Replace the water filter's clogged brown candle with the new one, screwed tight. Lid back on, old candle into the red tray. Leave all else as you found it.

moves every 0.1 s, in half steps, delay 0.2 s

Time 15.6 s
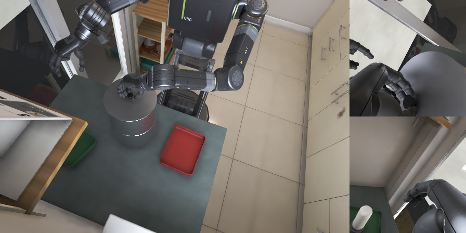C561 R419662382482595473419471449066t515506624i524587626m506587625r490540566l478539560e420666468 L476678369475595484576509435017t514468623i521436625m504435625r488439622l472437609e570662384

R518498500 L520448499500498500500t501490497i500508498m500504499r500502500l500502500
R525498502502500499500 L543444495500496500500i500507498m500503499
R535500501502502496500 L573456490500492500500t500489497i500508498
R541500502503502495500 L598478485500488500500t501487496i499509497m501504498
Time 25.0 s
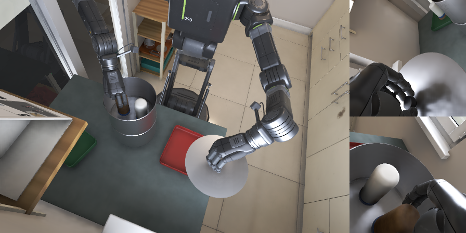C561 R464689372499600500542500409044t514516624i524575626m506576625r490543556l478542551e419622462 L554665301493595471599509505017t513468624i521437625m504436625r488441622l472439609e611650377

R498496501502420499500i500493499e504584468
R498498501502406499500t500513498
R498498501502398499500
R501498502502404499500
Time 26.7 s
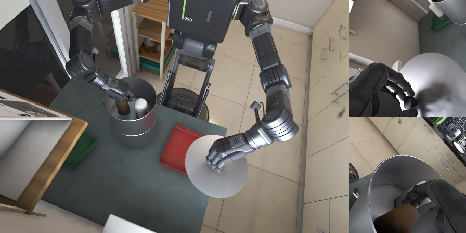C561 R464689372500600500600500498047t516515625i525577626m506577625r490543556l478542551e427641445 L554665301493595471599509505017t513468624i521437625m504436625r488441622l472439609e611650377

R500498503500564500500t500496500i500506500m500504500r500499501l500499501
R500498503500592500500t500498500i499504500r500499502e459482569
R500498506500600500500r500498506l501498505
R501496504499594498500r500499504l501499504e474460556
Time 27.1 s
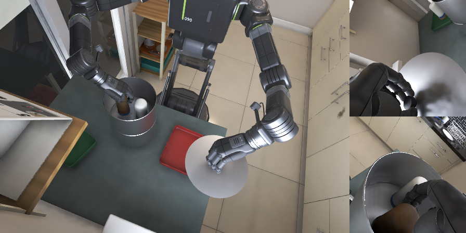C561 R463689372499600500594501467054t516512625i525581626m506581625r490543556l478541551e421640454 L554665301493595471599509505017t513468624i521437625m504436625r488441622l472439609e611650377

R503498503497586500500r500499507
R504496502497582500500r500499505l500500502
R504498502500580500500r500499503
R501498502502580499500r500500502l500500502e505470496 L501496502
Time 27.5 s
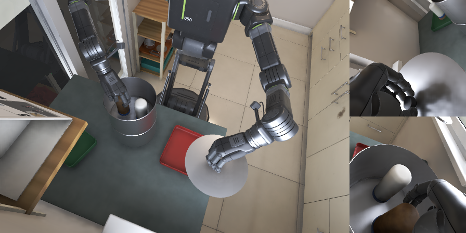C561 R463689372499600500555500416056t516511625i524582626m506582625r490541563l479540556e417632463 L554665301493595471599509505017t513468624i521437625m504436625r488441622l472439609e611650377

R501498502500580500500
R501496502500580500500l500500502
R501498502500588500500e522484458
R501498502500600500500
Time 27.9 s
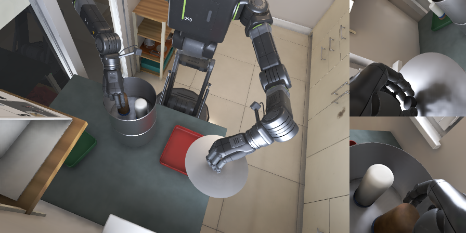C561 R463689372500600500502500400056t516511625i524582626m506582625r490540566l478540558e419628460 L554665301493595471599509505017t513468624i521437625m504436625r488441622l472439609e611650377

R501498502498612501500
R501496502500614503500l501499501e560494410
R501498502501616502500
R501498502503616500500e572504412
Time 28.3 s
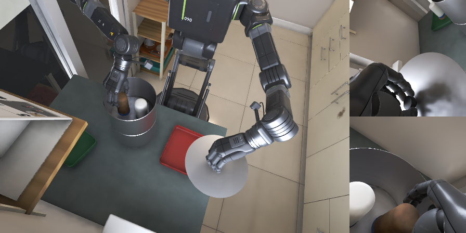C561 R463689372500600499436500423056t516511625i524582626m506582625r490540566l478540559e427625447 L554665301493595471599509505017t513468624i521437625m504436625r488441622l472439609e611650377

R501502504503616500500e573496425
R502500506503616500500e582474430
R500500506501616502500e589454441
R497496505500616500500m499502500e584460450
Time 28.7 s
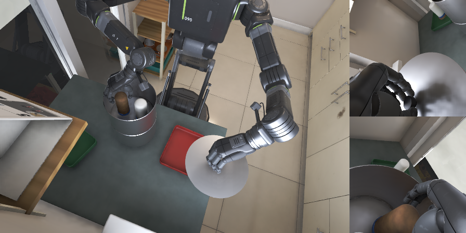C561 R464689372500600500400500493055t516511625i524582626m507580625r490540566l479539560e441624431 L554665301493595471599509505017t513468624i521437625m504436625r488441622l472439609e611650377

R497496503499604498500e566486460
R497496503499586498500
R498498504500554500500
R501500504502524499500
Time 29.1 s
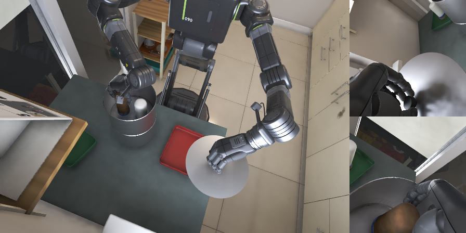C561 R464689372500600500423500564056t516511625i524582626m506582626r490540566l479539560e454619424 L554665301493595471599509505017t513468624i521437625m504436625r488441622l472439609e611650377

R500498503500506500500m500499500
hold
hold
Rt499503500i500497500m500497500
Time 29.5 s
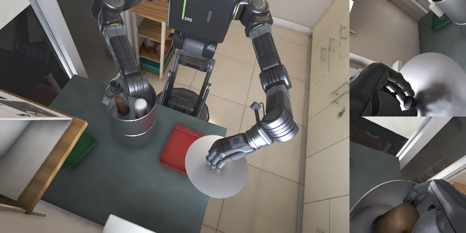C561 R464689372500600500436500577056t516511625i524582626m506582626r490540566l479539560e455621423 L554665301493595471599509505017t513468624i521437625m504436625r488441622l472439609e611650377

Rt499505500i500496500m500495500
Ri500495500m500495500
R498498504500496500500t500504500i500495500m500498500
R500498503500486500500t500500499i500499500
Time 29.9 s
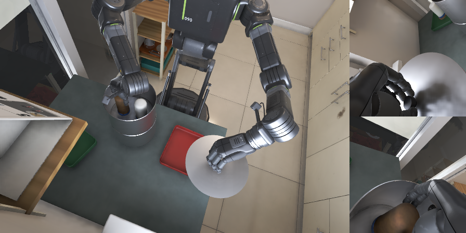C561 R464689372499600500436500577048t515515625i524579626m506578626r490540566l479539560e455621423 L554665301493595471599509505017t513468624i521437625m504436625r488441622l472439609e611650377

R500498503499468498500t501511498i499495499m500494498r500500498l500501499
R500498503499436498500t502523495i499489498m500488497r500500497l501500497e485474516
R500498503500406500500t502531492i499484497m500484495r500500497l501500497
R500496503500390500500t502529493m500485496r500500497l501500497
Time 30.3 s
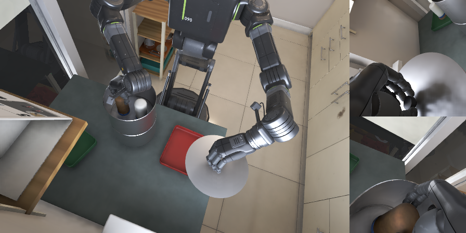C561 R463689372500600500419500559045t515518624i523577625m506577625r490540565l479539559e453618425 L554665301493595471599509505017t513468624i521437625m504436625r488441622l472439609e611650377

R498496501500388500500t502528493i499484497m500484496r500500497l500500497e452468546
R498496501499386498500t502525494i498485497m500485496r500500497
R500498503500388500500t502522495i498488498m500488497r500500497l500500498e440480562
R500498503500388500500t502519496i499490498m500490497r500500497l500501498
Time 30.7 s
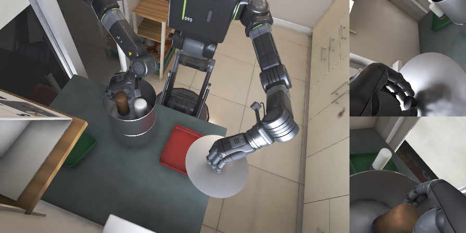C561 R463689372500600500401500484043t514518624i524576625m506577625r490540561l479539555e443611434 L554665301493595471599509505017t513468624i521437625m504436625r488441622l472439609e611650377

R500498503500386500500t502516497i499491499m500491498l500501498e433498575
R500498503499386498500t502514498i499492499m500492498r500501498l500501498
R503498503499388498500t502514498i499493499e431536579
R503498503499398498500l500501499
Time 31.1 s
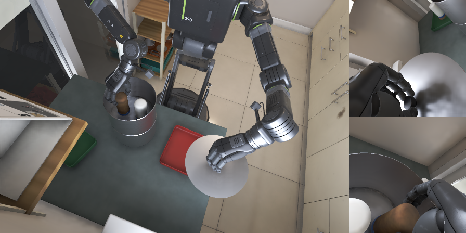C561 R463689372500600500443500418044t515517624i524577625m506576625r490540558l479540552e430611449 L554665301493595471599509505017t513468624i521437625m504436625r488441622l472439609e611650377

R503498503499410498500t501515498r499501499l500501499
R503498503500416500500t501516497i499491499m500491498l500501499
R503498503500424500500t501517497r500501499
R501498502499430498500r500502499e486534512
